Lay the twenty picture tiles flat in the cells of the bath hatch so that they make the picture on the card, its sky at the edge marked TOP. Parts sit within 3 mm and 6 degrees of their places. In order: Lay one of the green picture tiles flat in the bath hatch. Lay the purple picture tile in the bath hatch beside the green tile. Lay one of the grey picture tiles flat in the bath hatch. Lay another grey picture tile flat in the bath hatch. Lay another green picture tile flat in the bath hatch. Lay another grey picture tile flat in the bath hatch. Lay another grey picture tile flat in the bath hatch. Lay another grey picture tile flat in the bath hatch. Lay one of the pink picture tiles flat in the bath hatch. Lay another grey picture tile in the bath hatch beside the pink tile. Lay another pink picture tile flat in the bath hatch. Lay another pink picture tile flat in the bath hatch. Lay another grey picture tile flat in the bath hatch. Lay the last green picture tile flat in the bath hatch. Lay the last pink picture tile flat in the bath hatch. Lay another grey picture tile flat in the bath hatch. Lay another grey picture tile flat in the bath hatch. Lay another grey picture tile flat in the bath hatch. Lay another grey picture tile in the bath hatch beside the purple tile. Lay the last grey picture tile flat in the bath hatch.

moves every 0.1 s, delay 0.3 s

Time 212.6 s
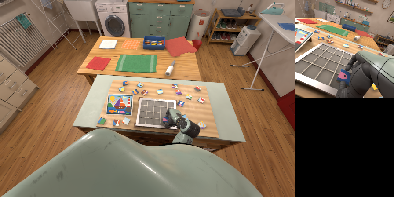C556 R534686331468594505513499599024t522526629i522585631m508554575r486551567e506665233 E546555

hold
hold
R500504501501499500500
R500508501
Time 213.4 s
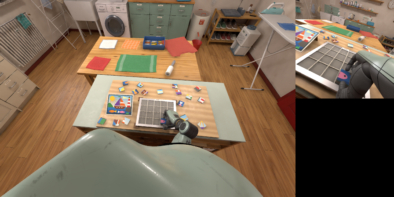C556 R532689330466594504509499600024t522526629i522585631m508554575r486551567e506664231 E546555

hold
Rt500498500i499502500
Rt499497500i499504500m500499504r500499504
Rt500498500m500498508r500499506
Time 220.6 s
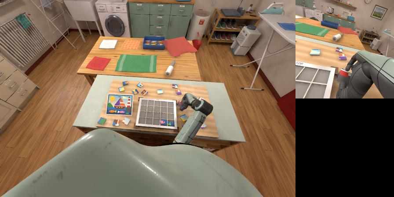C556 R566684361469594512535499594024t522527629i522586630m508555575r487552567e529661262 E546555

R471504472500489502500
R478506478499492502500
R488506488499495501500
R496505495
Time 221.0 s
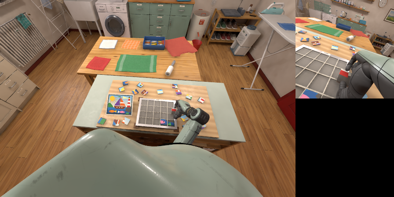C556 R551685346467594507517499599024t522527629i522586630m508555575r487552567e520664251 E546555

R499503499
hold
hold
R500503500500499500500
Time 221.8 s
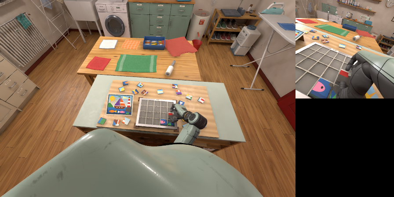C556 R546688341466594504510500599024t522527629i522586630m508555575r487552567e517665246 E546555

R500502500t500499500i500501500
hold
Rt500498500i500501500
Rt500497500i500503500m500499504r500499504
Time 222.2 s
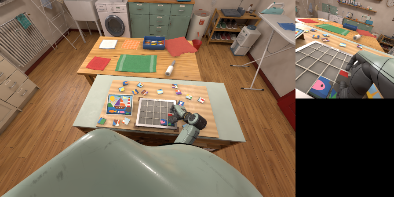C556 R546690341465594503510500600024t522527629i522586631m508555575r487552567e516665245 E546555

Rm500499507r500498506
Rt500499500m500500507r500499507
R500498500m500500507r500499507
R501495500500499500500m500499506r500499506
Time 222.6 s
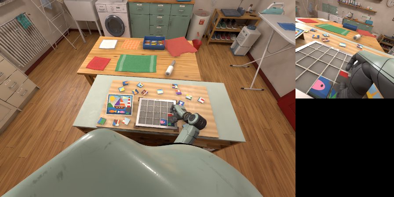C556 R546690341465594503510500600028t522524629i522588631m508554578r487551569e516665245 E546555

R507492500500496500500m500499505r500499504
R514491500500493500500m500499503r500499502
R525492500500487500500m500500502
R534494499500481500500r500500501
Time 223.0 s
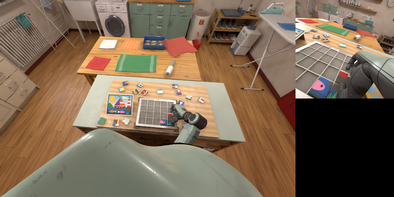C556 R547689341465594503508500600028t522523629i522589631m508553587r487549578e517665246 E546555

R538498498500478500500
R537502498500478499500
R530505498500482499500
R522507498499487500500
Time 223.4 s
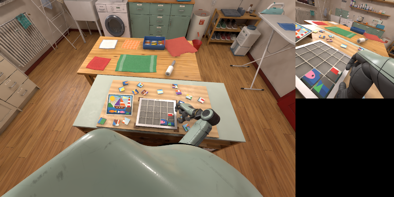C556 R559686340466594495485500599028t522523629i522589631m508553589r487548579e527663255 E546555

R511507498499493500500
R504506499
R501503500500500499500
R500501500
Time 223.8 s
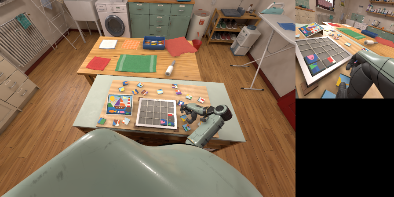C556 R571689339468594487462500592028t522523629i522589631m508553589r487549580e541658265 E546555

hold
hold
R500504500
R500508500
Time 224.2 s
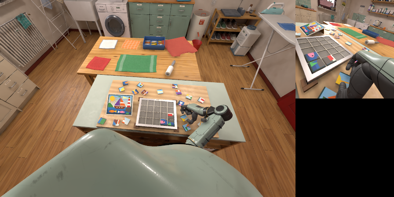C556 R571690339468594486461500592028t522523629i522589631m508553589r487549580e542657266 E546555

R500510500
R500508500t500502500i500498500
R500505500t500506500i500495500
R500502500t500509500i501492500
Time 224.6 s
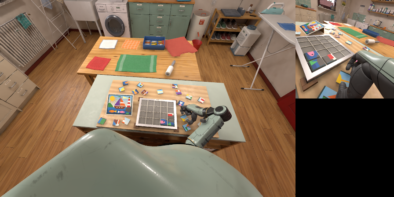C556 R571692339469594486461500592028t522523629i522589631m508553589r487549580e542657266 E546555

Rt500504500i501495500
Rt500500499i500498499
Rt500504498i501494497m500500497r500500497
Rt500508497i501491496m500500496r500500496
Rt500510497i501491496
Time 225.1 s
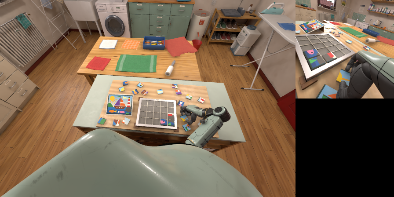C556 R571694339469594487461500592023t522527630i523586631m508553589r487549580e542657266 E546555

Rt501511497i502489496m500500496r500500497
Rm500500496r500500497
R500496500m500500496r500500497
R499491500m500500496r500501497
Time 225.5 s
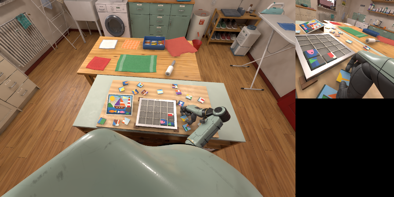C556 R571694339469594486461500592024t522526629i522585631m508553586r487549576e541657265 E546555

R496485502500501500500m500500496r500501497
R491482506500502500500
R480482515500505500500m500501497r500501497
R468485522500508500500
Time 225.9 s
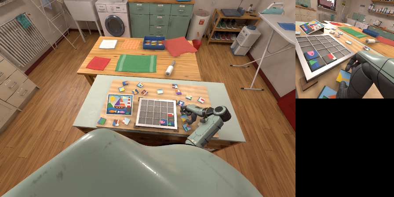C556 R571692339469594487461500592024t523526629i523585631m508553580r487549572e541657266 E546555

R458492526500510500500
R453497528500511500500m500500499r500501498
R452499527501512501500
R452500526501512501500
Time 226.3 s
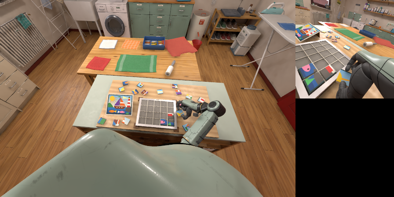C556 R560685347468594489470501595024t523526629i523585631m508554577r487550569e537658266 E546555

R451500524501511500500
R450500522501511500500
R450501521501512500500
R452502519501512500500
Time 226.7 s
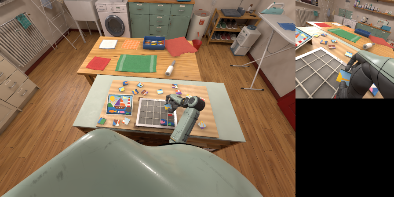C556 R539684359466594495487501599024t523526629i523585631m508554576r487551567e527661264 E546555

R459503516501510501500
R468506512501508501500
R481506507
R492505502500502500500
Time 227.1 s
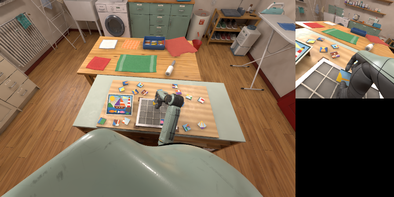C556 R517685368466594501504501600024t523526629i523585631m508554576r487551567e519663260 E546555

hold
R500501500
hold
hold
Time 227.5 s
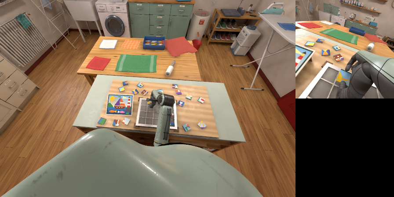C556 R510687371466594503510501599024t523526629i523585631m508554576r487551567e516663259 E546555

R501504500
R501508500501500500500
R500509500
R500507500t501508497i501492497
R500504500t500503499i500497499
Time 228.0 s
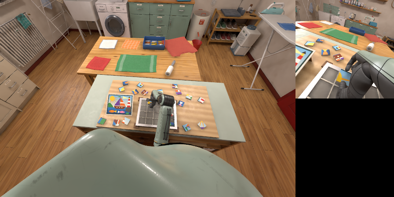C556 R510688371466594503510500599024t523526629i523585631m508554576r487551567e516663259 E546555

R500503500t500499500i500501500
R500501500
Rt500498500i500502500
Rt499497500i499504500m500499504r500499504
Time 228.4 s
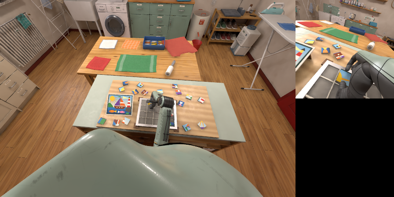C556 R510691371466594504510500599024t523526629i523585631m508554576r487551567e516664258 E546555

Rt499498500i499503500m500498508r500498506
R500499500m500498509r500499506
R500495500m500500508r500499507
R499489501m500501505r500499506
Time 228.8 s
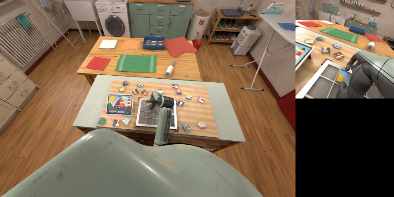C556 R510691371466594504510500599027t523524629i523587631m508553577r487551568e515664257 E546555

R494482506500499499500m500501504r500499505
R487477513500497499500
R476477523499496498500
R468481533499495497500r500500501
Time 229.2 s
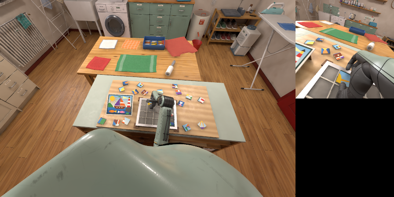C556 R510689371466594504510500599028t522523629i522589631m508552587r487549577e516663258 E546555

R463488537500494497500
R461495537500494497500
R461499536500494497500
R461500536501494497500
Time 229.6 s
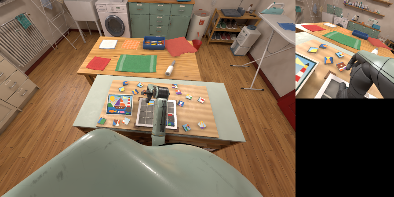C556 R500679381469595501505500600028t522523629i522589631m508552589r487548579e515660271 E546555

R462500536501494497500
R462500536501494497500
R462500536502494497500
R462502534502494497500
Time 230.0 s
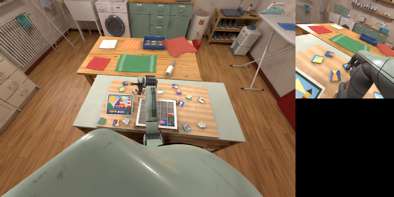C556 R483678397474596498495501600029t522523629i522589631m508552590r487548580e509653288 E546555

R465506531502495497500
R469511528502496497500
R474516525501496498500
R478520520501496499500
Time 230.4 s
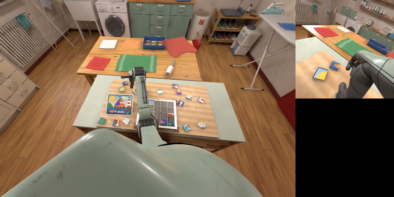C556 R467679413479598496485501599029t522523629i522589631m508552590r487548580e502643303 E546555

R486520514502498499500
R494516506
R499510501
R501505500
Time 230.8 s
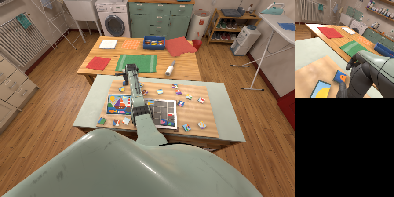C556 R455685424483598495478501598029t522523629i522589631m508552590r487548580e495631315 E546555

hold
hold
hold
R501499500
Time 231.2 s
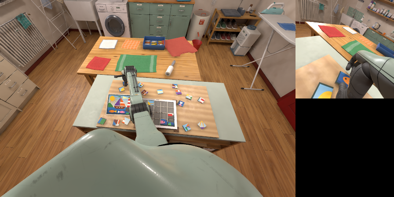C556 R453690426483599496478500598029t522523629i522589631m508552590r487548580e494629316 E546555

Re500505500
R500499500e500511500
Re500515500
Re500516500
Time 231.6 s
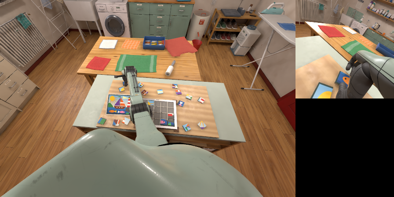C556 R453689426483599496478500598029t522523629i522589631m508552590r487548580e494629316 E546555

Re500515501
R500500500e500512501
Re500508501
hold
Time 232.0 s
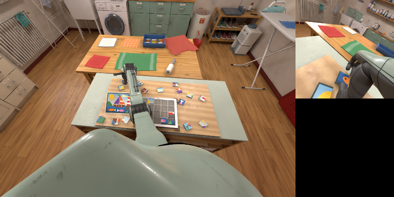C556 R453683426483599497478500598029t522523629i522589631m508552590r487548580e494628316 E546555

hold
hold
hold
R501505499
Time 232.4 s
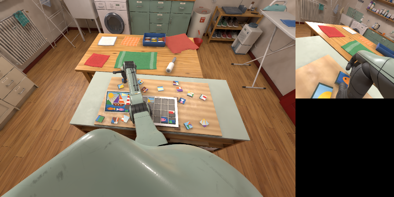C556 R453680426483599497478500598029t522523629i522589631m508552590r487548580e494629316 E546555

R501509499
R501510499499499500500
R501508499t500501500i500498500
R500505500t501504500i501494500
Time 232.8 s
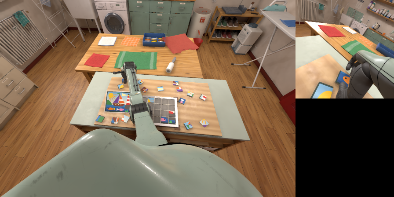C556 R453681426483599496478500598029t522523629i522589631m508552590r487548580e494629316 E546555

R500503500t500508500i501491500
R500500500t500505500i500498500
Rt500501499i500498499
Rt500504497i501494497m500500498r500500498
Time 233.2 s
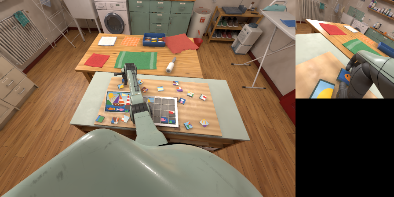C556 R453685426483598495477501597024t522525629i522585631m508552590r487548580e494629316 E546555

Rt501508497i502490496m500500496r500500496
Rt501510497i502490496
Ri502489496m500500496r500500496
R500499500m500500496r500500497
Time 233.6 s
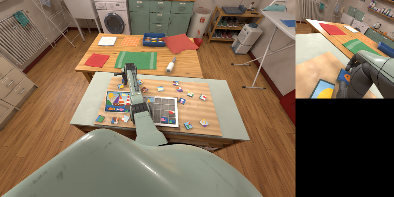C556 R453685425483598495477501597024t522526629i522585631m508552588r487549579e494629316 E546555

R500492500m500500496r500500497
R500482499m500500496r500501497
R501470496500501500500
R504462492m500500496r500501497
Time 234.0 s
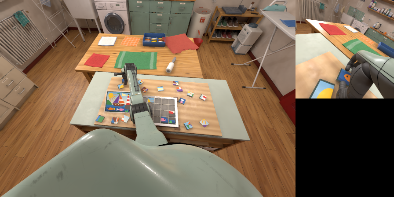C556 R453684425483598495477501597024t523526629i523585631m508553583r487549574e494629316 E546555

R508464483500502500500
R512470475500502500500m500501497r500501497
R513474470499503500500
R516480465499503500500
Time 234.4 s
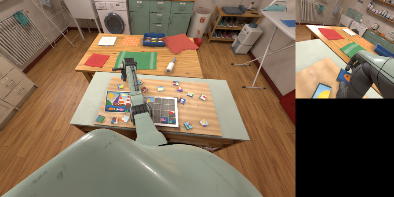C556 R454670423483598496479500598024t523526629i523585631m508553578r487550570e494630315 E546555

R518488460499504500500m500501499r500501499
R520495456499504500500
R521499453498504500500
R522501452498504500500
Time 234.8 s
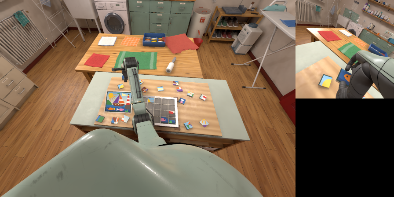C556 R461660409483598498484499599024t523526629i523585631m508554576r487551568e497639306 E546555

R522500452498505499500
R522501452498505499500
R522501452499504500500
R522501452499504500500
